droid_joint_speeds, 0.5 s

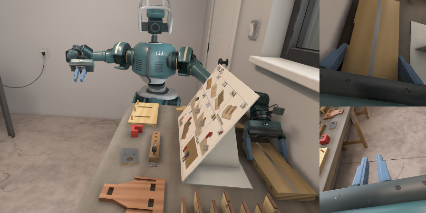R joints 71 77 -58 132 59 -55 -137, 490 -240 984, 81 29 -51, 34 -94 0, 18. L joints 65 39 -13 35 38 -57 -14, 694 585 858, 71 16 -69, 22 -98 -1, 100. Torso joints 265. Base. Camera 1320 368 1240, -90 -22 -37, -25 97 5

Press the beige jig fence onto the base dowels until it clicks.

[0.00, 0.00, 0.00, 0.00, 0.00, 0.00, 0.00, 0.84, 0.03, 0.01, -0.02, 0.15, -0.05, -0.14, 0.11, 0.18, 0.000, 0.000, 0.000, 0.000]
